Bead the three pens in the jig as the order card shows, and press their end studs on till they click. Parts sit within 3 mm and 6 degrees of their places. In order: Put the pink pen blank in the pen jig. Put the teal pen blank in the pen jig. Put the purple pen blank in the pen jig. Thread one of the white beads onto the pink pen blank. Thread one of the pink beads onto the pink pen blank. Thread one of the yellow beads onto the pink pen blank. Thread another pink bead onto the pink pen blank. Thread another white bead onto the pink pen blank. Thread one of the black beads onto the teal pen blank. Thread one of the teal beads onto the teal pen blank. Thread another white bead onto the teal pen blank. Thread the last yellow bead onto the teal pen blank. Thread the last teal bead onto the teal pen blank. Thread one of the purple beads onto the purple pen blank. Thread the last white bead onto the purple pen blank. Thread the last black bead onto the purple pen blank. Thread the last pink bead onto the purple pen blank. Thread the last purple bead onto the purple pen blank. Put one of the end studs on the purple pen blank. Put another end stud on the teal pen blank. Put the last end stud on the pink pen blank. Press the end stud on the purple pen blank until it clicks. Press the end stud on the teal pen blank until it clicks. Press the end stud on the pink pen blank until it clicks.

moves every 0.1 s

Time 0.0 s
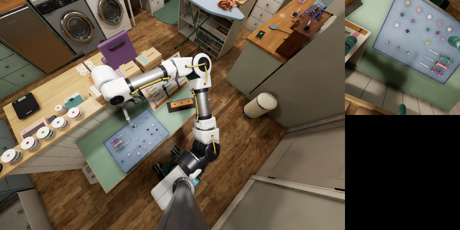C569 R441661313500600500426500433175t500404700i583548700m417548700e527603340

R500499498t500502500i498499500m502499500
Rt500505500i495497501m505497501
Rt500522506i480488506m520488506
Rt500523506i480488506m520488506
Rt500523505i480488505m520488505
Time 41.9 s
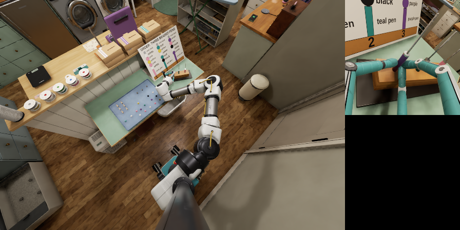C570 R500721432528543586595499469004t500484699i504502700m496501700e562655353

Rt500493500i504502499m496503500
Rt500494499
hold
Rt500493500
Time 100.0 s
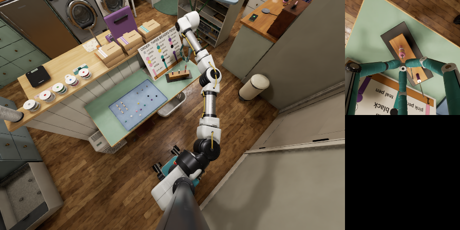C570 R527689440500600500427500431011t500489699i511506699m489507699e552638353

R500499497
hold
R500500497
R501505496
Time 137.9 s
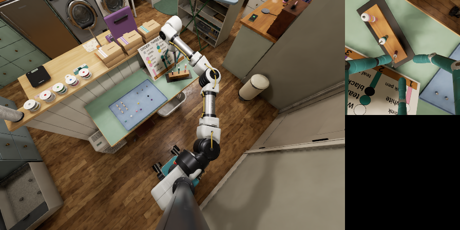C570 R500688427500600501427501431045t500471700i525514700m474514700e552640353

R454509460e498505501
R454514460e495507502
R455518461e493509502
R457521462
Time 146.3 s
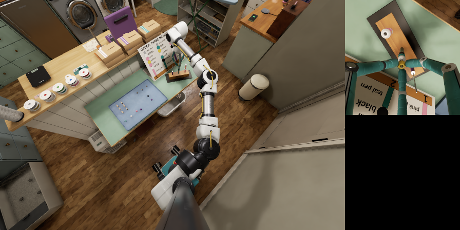C570 R511702437500600500427500431012t500485699i510506699m491505698e550644354

R501513497
Rm501500500
hold
hold
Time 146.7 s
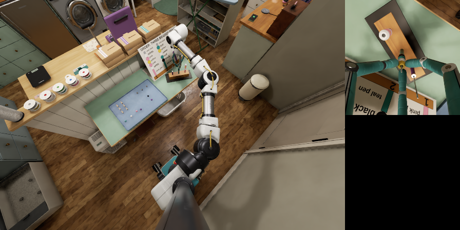C570 R511704437500600500427500431012t500485699i510506699m491505698e551646354

hold
Rt500502500i498498499
R500497498t500499500i500500501m500500499
Ri501500500m499501500
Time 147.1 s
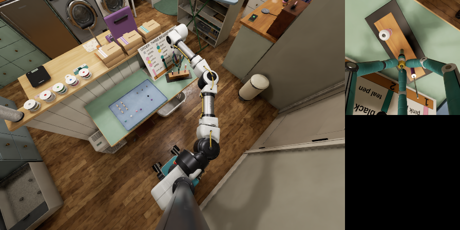C570 R511704437500600500427500431013t500484699i511507700m492505698e551646354

Rt500498500i502501500m498501500
Rt500498500m497502501
Rt500497500i503501500m497502501
Rt500492500i509505500m490505501
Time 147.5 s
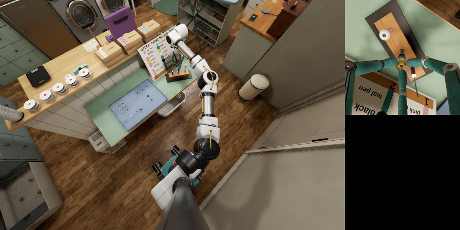C570 R511704437500600500427500431019t500481699i514508699m488507699e551646354

Rt500488500i512507500m486508500
Rt500491500i510506500m488507500
R500497497
R499490497i502501500
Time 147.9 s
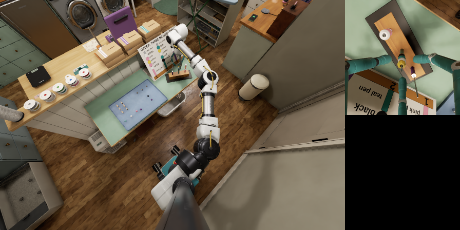C570 R511704437500600500427500431045t500471699i525515700m475514699e551646354

R499479497
R498464496
R494454492
R482461479e497486498
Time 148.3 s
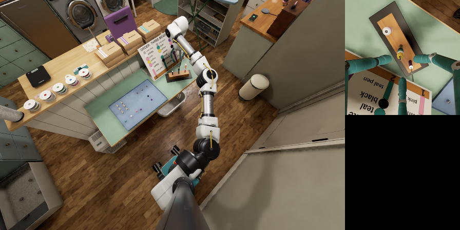C570 R510691436500600500427500431046t500471699i525515700m475515699e549641354

R469476465e510494498
R461491456e514502499
R458500453e512506499
R456506453e506506500
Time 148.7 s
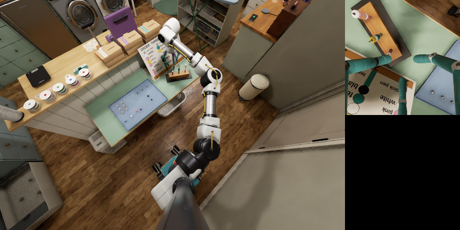C570 R496688421500600501427501431046t500471699i525515700m475515699e554640353

R458510453
R458513454
R458514454
R458516455
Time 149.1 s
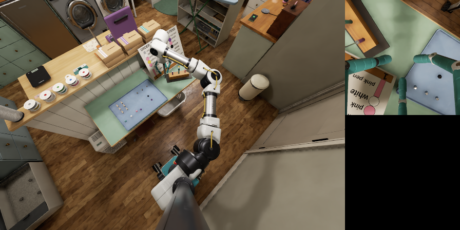C570 R481693405501600501427501431046t500471699i525515700m475515699e555643353

R458516455
R458516455e487505502
R459516455
R459515455
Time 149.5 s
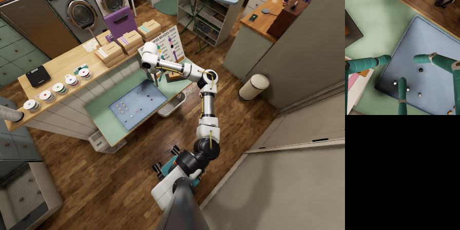C570 R467699390500600501427501431046t500471699i525515700m475515699e550644354

R459516455
R459516455
R458516455e472505501
R458515455e470504500
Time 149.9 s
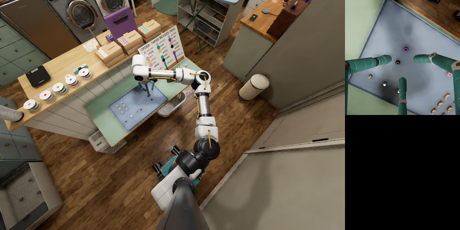C570 R453705374500600500427501431046t500471699i525515700m475515699e541647355

R458516455e469505499
R459516456e467507498
R459516456
R459516455
